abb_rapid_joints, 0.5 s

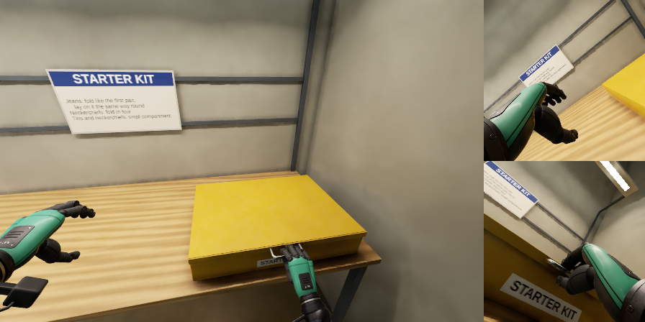R joints 26 52 -82 91 -81 -72 139, 485 -237 930, 91 0 -41, 41 0 91, 10, tips 15 35 124, 21 59 125, 4 59 125, -12 57 121, -28 61 109. L joints 44 103 -59 142 -4 -36 98, 446 290 1172, 61 -5 -79, -79 7 -61, 69, tips 15 -5 124, 22 -89 125, 4 -89 125, -13 -90 122, -28 -91 108. Torso joints 395. Base. Head -10 24. Camera 96 -16 1487, 89 -16 -42, -17 -98 0
T_ROB_R: MoveAbsJ [26.2,52.2,-81.6,91.2,-81.3,-71.6,139.0], vmax, fine, tool0;
T_ROB_R: g_MoveTo 9.6;
T_ROB_R: Set_thumb [15.2,34.6,124.3];
T_ROB_R: Set_index [20.9,58.9,125.2];
T_ROB_R: Set_middle [4.3,59.5,125.2];
T_ROB_R: Set_ring [-12.2,57.4,121.2];
T_ROB_R: Set_little [-27.7,61.3,109.1];
T_ROB_L: MoveAbsJ [43.8,103.3,-59.4,142.0,-4.0,-36.3,98.1], vmax, fine, tool0;
T_ROB_L: g_MoveTo 69.4;
T_ROB_L: Set_thumb [15.0,-4.9,124.2];
T_ROB_L: Set_index [21.5,-89.4,125.3];
T_ROB_L: Set_middle [4.2,-89.1,125.4];
T_ROB_L: Set_ring [-13.0,-89.8,121.9];
T_ROB_L: Set_little [-27.7,-91.3,108.5];
Set_torso [394.9];
Set_base [0.0,0.0,0.0];
Set_head [-10.0,24.1];

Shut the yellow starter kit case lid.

T_ROB_R: MoveAbsJ [25.7,52.9,-81.6,92.6,-81.3,-72.2,138.5], vmax, fine, tool0;
T_ROB_R: g_MoveTo 25.4;
T_ROB_R: Set_thumb [15.0,24.3,124.3];
T_ROB_R: Set_index [20.9,69.3,125.3];
T_ROB_R: Set_middle [4.3,68.7,125.2];
T_ROB_R: Set_ring [-12.3,69.8,121.5];
T_ROB_R: Set_little [-27.7,71.5,108.9];
T_ROB_L: g_MoveTo 69.9;
T_ROB_L: Set_thumb [15.0,-4.7,124.2];
T_ROB_L: Set_index [21.5,-89.6,125.3];
T_ROB_L: Set_ring [-13.0,-89.4,121.9];
T_ROB_L: Set_little [-28.0,-90.6,108.1];
